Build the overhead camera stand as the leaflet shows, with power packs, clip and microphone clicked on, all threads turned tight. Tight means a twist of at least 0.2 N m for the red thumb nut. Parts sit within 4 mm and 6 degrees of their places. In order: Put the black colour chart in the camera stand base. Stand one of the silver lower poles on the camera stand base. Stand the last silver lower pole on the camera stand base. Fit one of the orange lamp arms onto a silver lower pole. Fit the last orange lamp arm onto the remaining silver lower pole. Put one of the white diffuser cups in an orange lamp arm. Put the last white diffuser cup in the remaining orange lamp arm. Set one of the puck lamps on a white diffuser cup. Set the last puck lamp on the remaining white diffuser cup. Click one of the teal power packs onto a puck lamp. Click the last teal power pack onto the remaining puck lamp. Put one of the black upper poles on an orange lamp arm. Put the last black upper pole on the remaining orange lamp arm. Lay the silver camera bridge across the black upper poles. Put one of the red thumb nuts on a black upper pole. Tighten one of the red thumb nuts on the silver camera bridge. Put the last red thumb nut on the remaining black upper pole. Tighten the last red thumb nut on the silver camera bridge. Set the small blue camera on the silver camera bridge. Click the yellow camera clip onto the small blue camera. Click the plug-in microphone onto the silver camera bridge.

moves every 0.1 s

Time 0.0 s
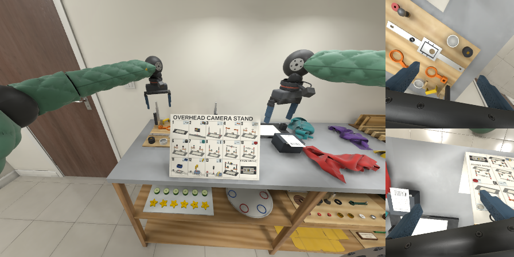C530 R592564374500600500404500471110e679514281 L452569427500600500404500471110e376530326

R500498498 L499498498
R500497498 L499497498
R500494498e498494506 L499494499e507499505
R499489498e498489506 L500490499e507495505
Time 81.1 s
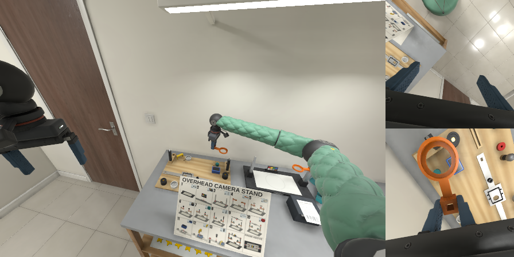C530 R540646431500600501452500413027e638590350 L408568312500600500404500471110e311538236

R547487483499494500500e530487479
R550488483500493500500
R550489482500493500500
R551490482500493500500
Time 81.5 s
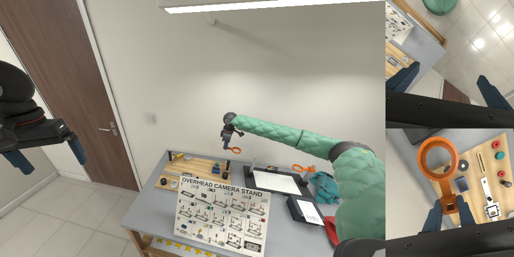C530 R560641425500600500460500408027e654584338 L408568312500600500404500471110e310538236

R553490481499493500500
R551490482499493500500
R550491482500493499500
R551494482500493499500
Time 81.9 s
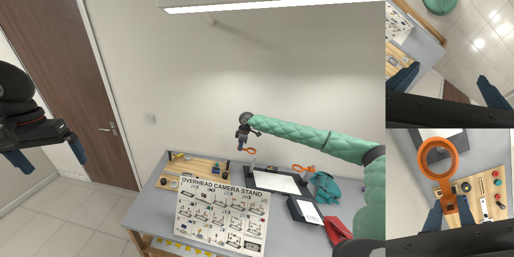C530 R582638418500600500470500405027e667577323 L408568312500600500404500471110e310538237

R549497482500493500500
R542502485500495500500
R535507487500497500500
R524512491
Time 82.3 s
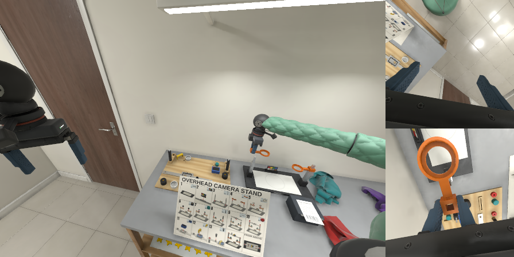C530 R600640412500600500477500403027e675571311 L408568313500600500404500471110e310538237

R515514494
R507513496
R502508498
hold
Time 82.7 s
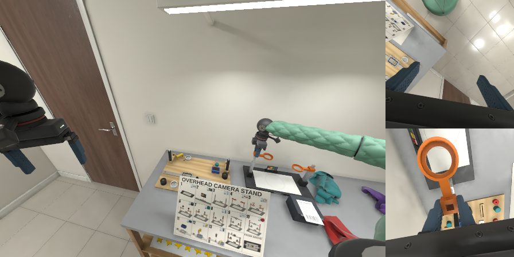C530 R604645410500600500478500403027e677570308 L407568313500600500404500471110e310538237

hold
hold
R500498498
hold
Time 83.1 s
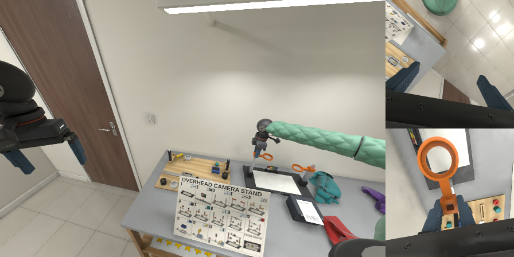C530 R605646410500600500478500403027e677570308 L408568312500600500404500471110e310538237

R498498498
hold
hold
hold
hold
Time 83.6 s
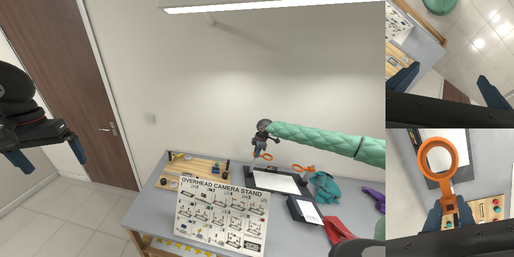C530 R604646410500600500478500403027e677570308 L408568313500600500404500471110e310538237

R499499498
R499500498
R499501499
R500500499
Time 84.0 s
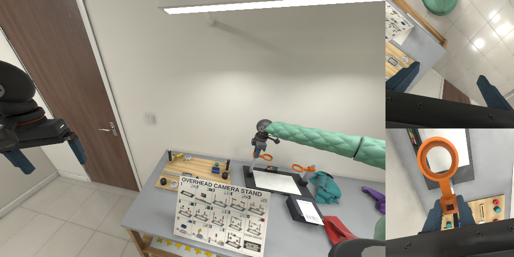C530 R604646410500600500478500403027e677571308 L408568313500600500404500471110e310538237

R500500499
R499500498
R499500498
R499500499
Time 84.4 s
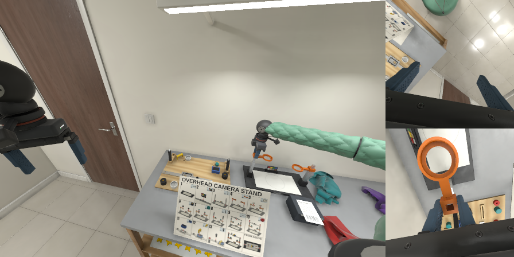C530 R604647410500600500478500403027e677571308 L408568313500600500404500471110e310538237

R500501499
R499502499
R499503498
R499503498
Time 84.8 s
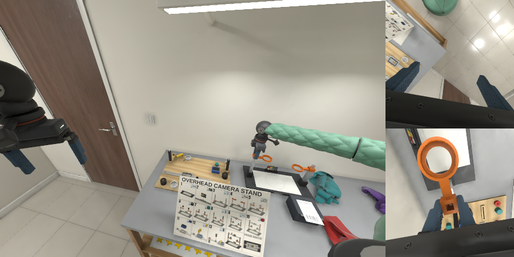C530 R604649410500600500478500403027e677571308 L408568313500600500404500471110e310538237

R500503498
R500504499
R500504499
R499504499
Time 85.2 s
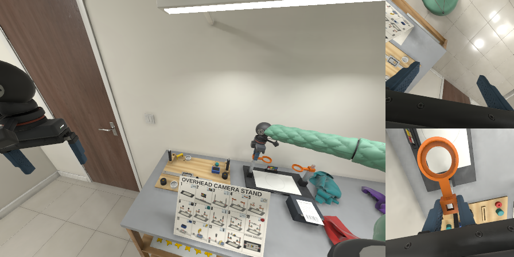C530 R604651410500600500478500403027e677572308 L408568313500600500404500471110e310538237

R499504498
R499504498
R499503498
R499503499
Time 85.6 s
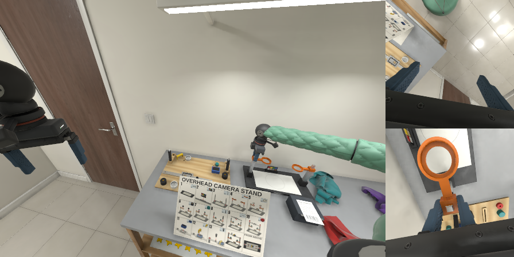C530 R604654410500600500478500403027e676572309 L408568313500600500404500471110e310538237

R500504499
R500504498
R499504498
R499503499
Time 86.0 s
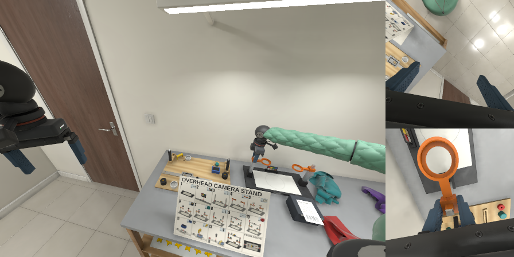C530 R604656410500600500478500403027e676573309 L408568313500600500404500471110e310538237

R499503499
R499504499
R499504498e496502507
R499503498
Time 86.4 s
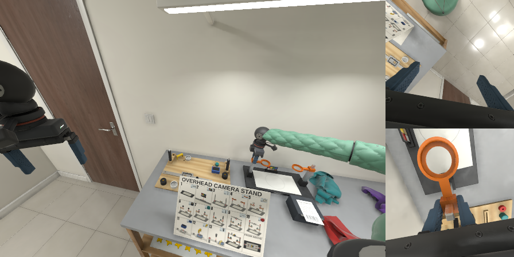C530 R604659410500600500478500403027e676573309 L408568312500600500404500471110e310538237

R500500499
R500500499
hold
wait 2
R499500498500500500515
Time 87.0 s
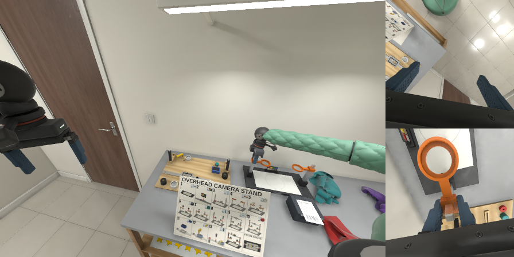C530 R604659410500600500478500403027e676573310 L408568313500600500404500471110e310538237

hold
hold
hold
hold
hold
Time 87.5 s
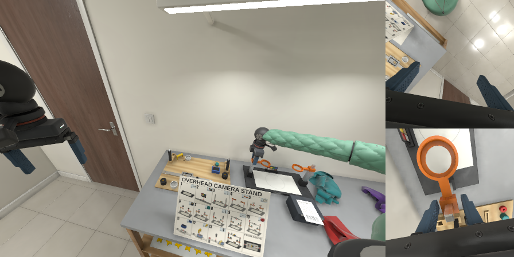C530 R604659410500600500478500403042e676573310 L408568313500600500404500471110e310538237

R499493499
R499487499
R497482500
R493480501
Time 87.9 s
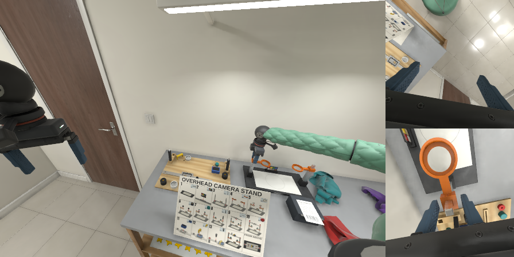C530 R604656410500600500478500403042e676572309 L408568312500600500404500471110e310538237

R482483506500500500532
R468489512
R455496517
R449500519
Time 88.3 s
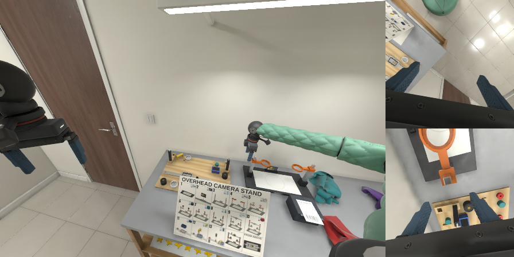C530 R592651416500600500478500403074e670577318 L407568313500600500404500471110e310538237

R447504520
R445505520e462523543
R445506520e460520542
R446506520
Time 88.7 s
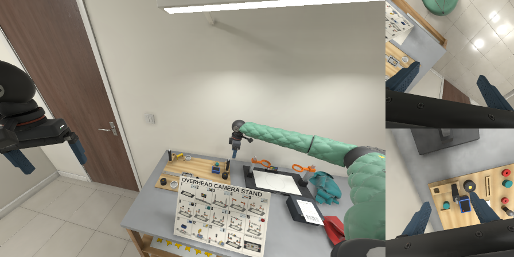C530 R569654424500600499478499403074e657585333 L408568312500600500404500471110e310538236

R447508519
R446508520
R445508521
R446508521
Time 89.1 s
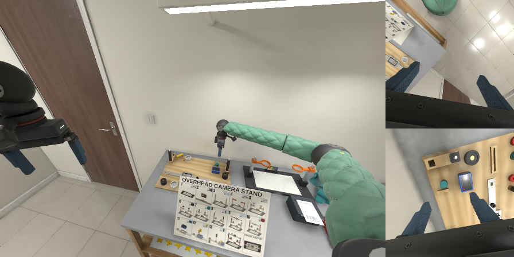C530 R547658433500600499478499403074e640593347 L408568312500600500404500471110e310538237

R447508519e450513532
R447508519501500500500
R447507520
R447510520
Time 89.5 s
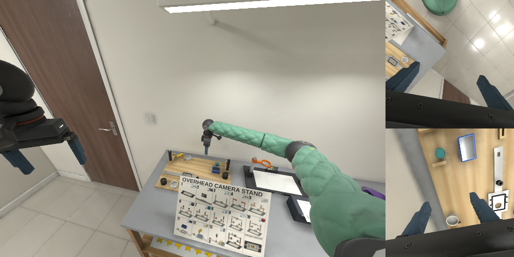C530 R525662442500600499477499403074e621598359 L408568312500600500404500471110e311538236

R450512519
R452515518
R456518517e443510518
R462520515
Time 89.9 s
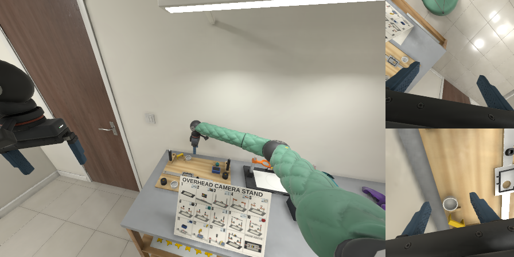C530 R505669450500600499478499403074e600602366 L408568312500600500404500471110e311538236

R469521513
R476525509
R484525506
R490525504
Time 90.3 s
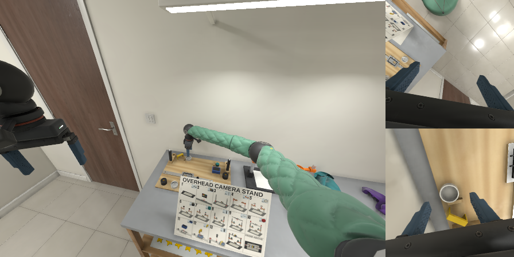C530 R494679455500600499478500403074e587607369 L408568311500600500404500471110e311538236

R495521502
R498514500
R500507499
hold
